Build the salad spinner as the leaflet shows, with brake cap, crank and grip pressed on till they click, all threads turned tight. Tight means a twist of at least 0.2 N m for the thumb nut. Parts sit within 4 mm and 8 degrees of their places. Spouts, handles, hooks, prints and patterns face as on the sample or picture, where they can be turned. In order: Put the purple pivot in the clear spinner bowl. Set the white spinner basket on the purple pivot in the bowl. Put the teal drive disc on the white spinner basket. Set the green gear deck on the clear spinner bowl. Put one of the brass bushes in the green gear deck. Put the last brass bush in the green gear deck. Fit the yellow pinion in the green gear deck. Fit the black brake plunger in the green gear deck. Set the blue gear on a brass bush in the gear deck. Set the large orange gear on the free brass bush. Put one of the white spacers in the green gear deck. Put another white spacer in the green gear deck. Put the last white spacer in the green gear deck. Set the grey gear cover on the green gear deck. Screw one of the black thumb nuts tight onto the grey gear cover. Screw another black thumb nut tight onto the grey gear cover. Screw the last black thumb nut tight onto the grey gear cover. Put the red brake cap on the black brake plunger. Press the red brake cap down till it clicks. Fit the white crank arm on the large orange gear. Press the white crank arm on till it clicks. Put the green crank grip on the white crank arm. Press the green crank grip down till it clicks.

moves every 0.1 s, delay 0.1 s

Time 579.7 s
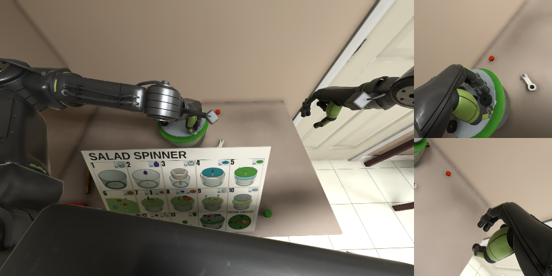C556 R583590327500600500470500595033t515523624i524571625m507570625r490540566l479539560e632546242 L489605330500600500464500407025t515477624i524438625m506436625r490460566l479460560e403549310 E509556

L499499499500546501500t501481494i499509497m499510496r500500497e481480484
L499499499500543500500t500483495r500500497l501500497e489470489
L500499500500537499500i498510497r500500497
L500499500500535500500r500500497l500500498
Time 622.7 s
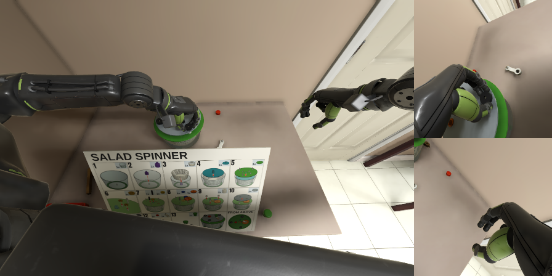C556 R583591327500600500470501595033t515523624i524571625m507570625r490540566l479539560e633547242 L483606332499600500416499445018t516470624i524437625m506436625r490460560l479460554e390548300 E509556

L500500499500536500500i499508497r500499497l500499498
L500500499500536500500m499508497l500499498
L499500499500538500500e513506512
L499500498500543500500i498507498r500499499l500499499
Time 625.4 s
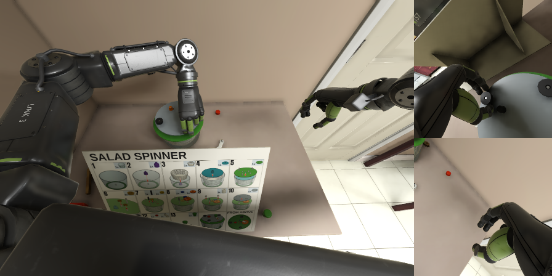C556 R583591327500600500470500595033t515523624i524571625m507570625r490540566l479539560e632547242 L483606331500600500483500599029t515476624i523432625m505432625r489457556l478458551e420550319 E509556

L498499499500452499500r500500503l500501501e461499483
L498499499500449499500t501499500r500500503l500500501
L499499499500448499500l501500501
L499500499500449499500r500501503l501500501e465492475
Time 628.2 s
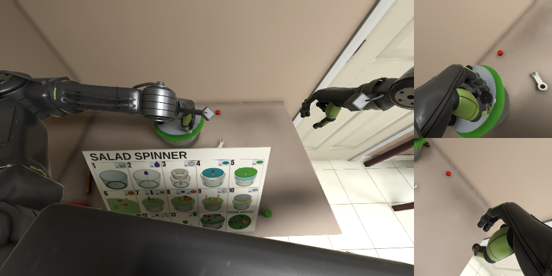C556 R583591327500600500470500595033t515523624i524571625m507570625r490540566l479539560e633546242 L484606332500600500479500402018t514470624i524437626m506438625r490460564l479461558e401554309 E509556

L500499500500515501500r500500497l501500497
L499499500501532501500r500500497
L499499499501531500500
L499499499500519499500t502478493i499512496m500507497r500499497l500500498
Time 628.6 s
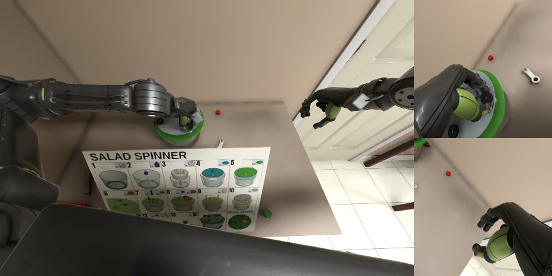C556 R583591327500600500470500595033t515523624i524571625m507570625r490540566l479539560e633546242 L484606332499600500452500412017t516470624i523436626m506439625r490460560l479461555e397554305 E509556

L500499499500513500500t500480493m500506497
L500499499500512500500t501477492i498514496m500507497r500499497l500499498
L500499499500512500500t501475490i497515495m500509496
L500499499500513500500t501472489i497516494m500510495r500499498l500499499e495495496
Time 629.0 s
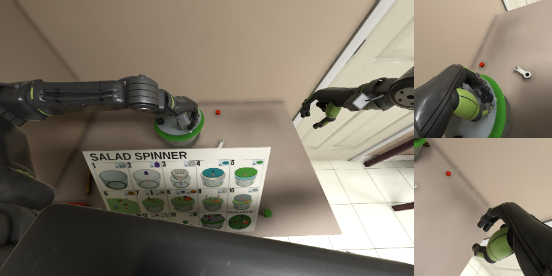C556 R583591327500600500470500595033t515523624i524571625m507570625r490540566l479539560e633546242 L484606332499600500435500424017t516470624i524436626m506439625r490459557l479460552e392553302 E509556

L500499499500513500500l500499499
L500499499500513500500r499499499
L500499498500513500500m500509496r499499499l500499500
L500499498500513500500
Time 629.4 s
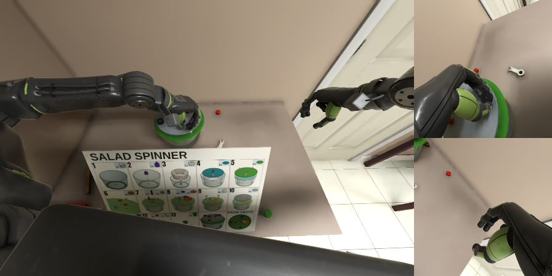C556 R583591327500600500470500595033t515523624i524571625m507570625r490540566l479539560e633546242 L484606332500600500422500438017t516470624i523436626m506439624r490458556l478459551e391552300 E509556

L500499498500513500500
L500499498500513500500
L500499498500513500500
L500499498500513500500t499473489i498517494
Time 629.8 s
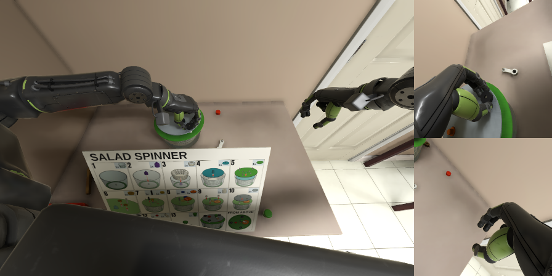C556 R583591327500600500470500595033t515523624i524571625m507570625r490540566l479539560e633546242 L484606332500600500411500454017t516469624i523436626m506439625r489457556l478459551e390551299 E509556

L500499498500513500500
L500499498500513500500
L500499498500514500500
L499499498500514501500
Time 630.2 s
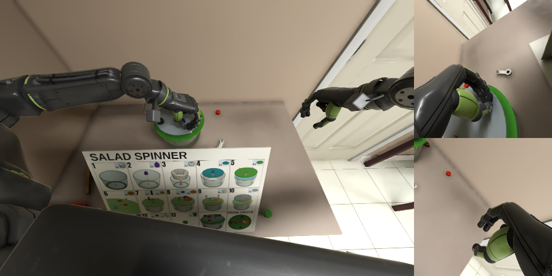C556 R583591327500600500470500595033t515523624i524571625m507570625r490540566l479539560e633546242 L484606332500600500404500471017t516469624i523436626m506439624r489457556l478459551e390552299 E509556

L499499498500513501500
L500499499500513500500e504500504
L501499499500513500500
L501499499500513500500t497473489m500508497
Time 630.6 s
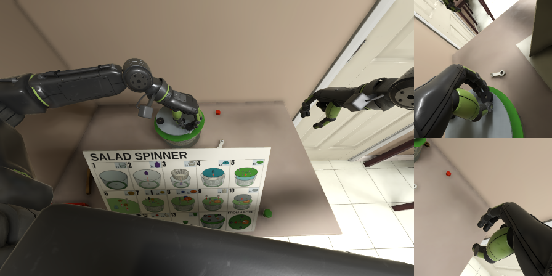C556 R583591327500600500470500595033t515523624i524571625m507570625r490540566l479539560e633547242 L484606332500600500401500490017t517470624i523436626m506440624r489457556l478459551e391552301 E509556

L501499499500514500500
L500499499501514500500
L500500499501512500500
L501499498500510500500
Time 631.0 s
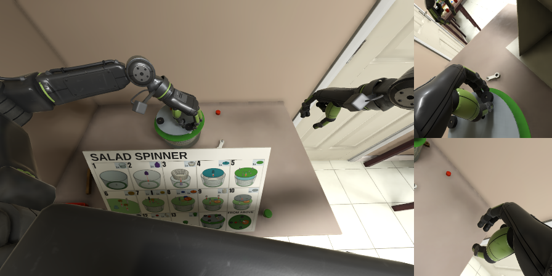C556 R583591327500600500470500595033t515523624i524571625m507570625r490540566l479539560e633546242 L484606332500600501400500509017t517470624i523436626m506440625r489457556l478459551e393554302 E509556

L501499498500507500500t495473489m500506497
hold
hold
hold
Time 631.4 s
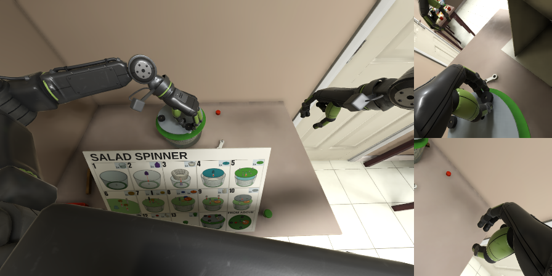C556 R583591327500600500470501595033t515523624i524571625m507570625r490540566l479539560e633546242 L484606332501600501401501516017t515470624i523436626m506440625r489457556l478459551e395554303 E509556

hold
R494497502501498500500t500504500i500491500m499496500 Lt498485496i500508498m500503499
R485496505503496501500 L501499499500498501500t501500500i500501500m500501500
R473496510505493502500t500504500i500496500m500496500 L501500499500486501500t500502500i500498500m500498500
R464496513507490503500t500503500i500498500m500496500 L500500498500473500500t499503499i499495500m500495500e490492491
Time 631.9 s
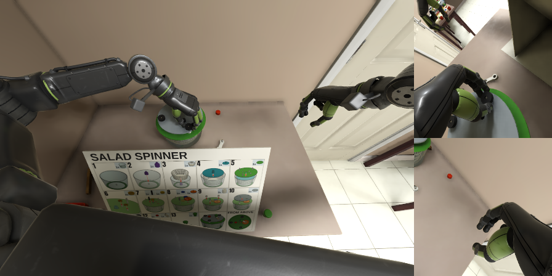C556 R580590329500600501467499594025t515525624i524564625m506568625r490540566l479539560e632546244 L484606332500600501401500515019t516472625i524437626m506440625r489457556l478459551e394554303 E509556

R461497514507489503500t500503500m500496500 L499499499500465500500t499505499i500492500m500490500r500501502l500501502
R462499514506490503500t500504500m500496500 L500499499500463499500i500495500r501503503l500501504
R462502515506490504500t500499500i500501500m500501500 L500499499501463499500r500502506l500501503
R458503517508489505500t501510498i499495499m500496499r500500499l500500499 L499499500500464500500t500500501r500501504l501501505
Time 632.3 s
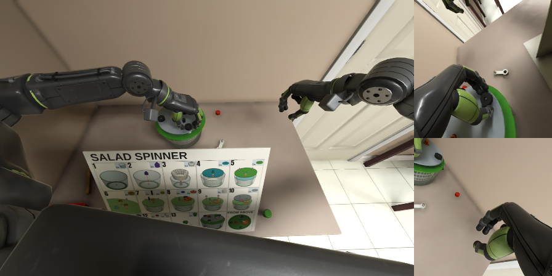C556 R564590335495599510454489588018t515529624i524562625m506563625r490540566l479539560e630547254 L484606332499600500405500469032t515478624i523430626m506431625r490459558l478459553e390551300 E509556

R455505517508488505500t500502500i500499500m500499500r500501500l500501500 L500499500500471500500i501500500
R454507518507487505500t501511497i499495499m500495499r500501499l500500499e484507531 L500499500500485499500r500500502l501501504e503508502
R455508518507487506500t499497501i500502501m500501501r500500501l500500501e482509530 Lt500499500r500500502l500500502
R455509518507488507500e481511529 L499499499r500500502
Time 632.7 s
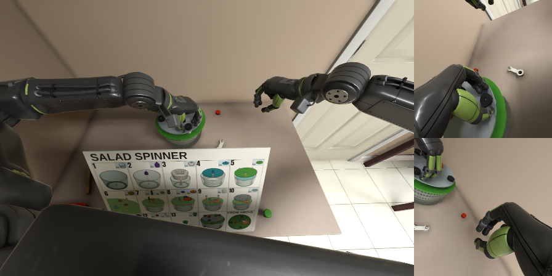C556 R545592344485597519440476577010t516535623i523560625m506560624r490540566l479539559e623550267 L484606332500600500424500435033t515478625i524430626m506430625r490460562l479461558e391552300 E509556

R457511517507488507500t499495502i501503501 Lr500500502
R459515516507488506500 Lr500500502
R464518514506490506500r500500499 Ll501500500
R470523511504492505500
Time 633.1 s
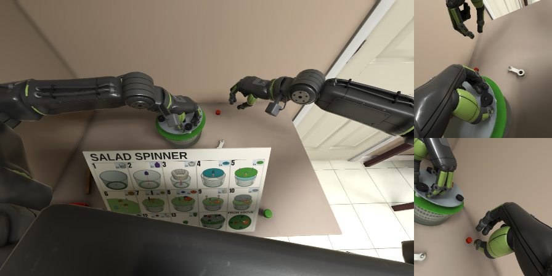C556 R526597352473593524430464561015t515532624i524562626m506562625r490540567l479539560e615555279 L484606332500600500424500435032t515477625i524430626m506430625r490460565l478461559e391553300 E509556

R477529506503494504500
R483535501502496503500
R489534499e489519505
R494526498e492512504
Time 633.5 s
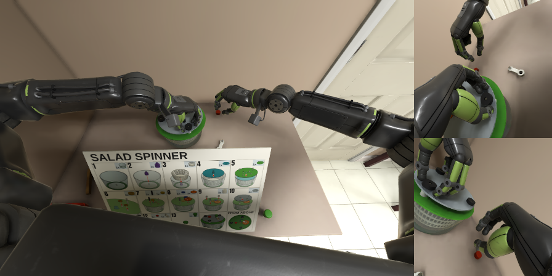C556 R515610356465590525427457553015t515532625i524562626m506562625r490540566l479539560e607565285 L484606332500600500424500435032t515477625i524430626m506430625r490460566l479461559e391553300 E509556

R496515498
R499506498
hold
hold
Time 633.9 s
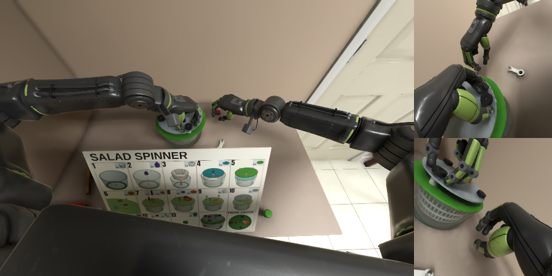C556 R513618355465590525427457552015t515532625i524562626m506562625r490540566l479539560e605568286 L484606332500600500424500435032t515477625i524430626m506430625r490460566l479461559e391553300 E509556

hold
hold
hold
R501498499 L501499499
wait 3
R497500498 L500498498t500489500i500511500m500510501
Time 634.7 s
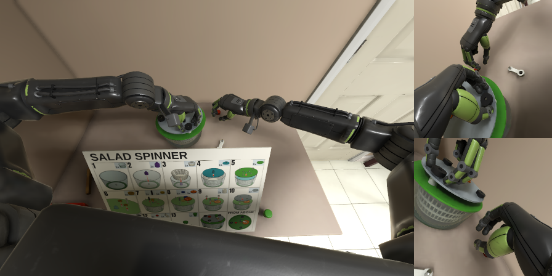C556 R513617356465590525427457552015t515532625i524562626m506562625r490540566l479539560e605568286 L484606332500600500424500435032t515477625i524430626m506430625r490460566l479461559e391553300 E509556

R493501497 L499498497t500495499i499503499m500501500
R491501496 Lt501488497i499506498m500504498r500499498l500500498
R493501497 Lt502482494i498507497m500505497r500500497
R495501497 L500498499t502479493i499511497m500508497r500500497l501500497
